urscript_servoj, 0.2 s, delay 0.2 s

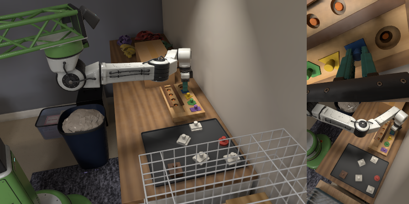R joints 18 81 -99 67 84 -78 84, 972 105 58, 0 -1 -100, 55 84 0, 18. Torso joints 413. Base. Camera 213 -928 852, 38 73 -57, 86 -50 -7
servoj([0.3145, 1.4100, -1.7274, 1.1780, 1.4740, -1.3696, 1.4666])
rq_move(205)
set_torso([0.413])
set_base([0.000, 0.000, 0.0000])

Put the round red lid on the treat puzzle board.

rq_move(173)
